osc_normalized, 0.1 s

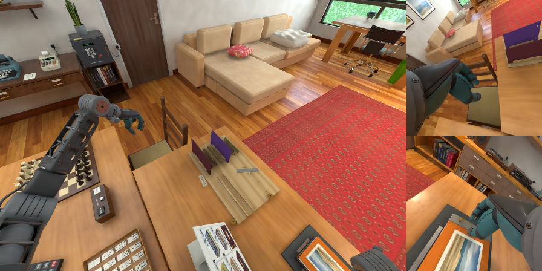R 361 -497 66, 2 0 -100, -60 -80 -1, 20, tips 15 29 125, 23 64 125, 6 65 126, -10 40 65. L 593 511 283, -6 -1 -100, -99 14 6, 20, tips 15 -29 124, 24 -64 125, 6 -64 125, -10 -40 66. Base. Camera 233 28 817, 62 24 -75, 36 -93 0

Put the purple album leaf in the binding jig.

[-0.001, 0.000, 0.015, 0.000, 0.000, 0.000, 0.57, 0.000, 0.000, 0.000, 0.000, 0.000, 0.000, 0.000, 0.000, 0.000, 0.000, 0.000, 0.000, 0.000, 0.000, 0.000, 0.000, 0.000, 0.000, 0.59, 0.000, 0.000, 0.000, 0.000, 0.000, 0.000, 0.000, 0.000, 0.000, 0.000, 0.000, 0.000, 0.000, 0.000, 0.000]
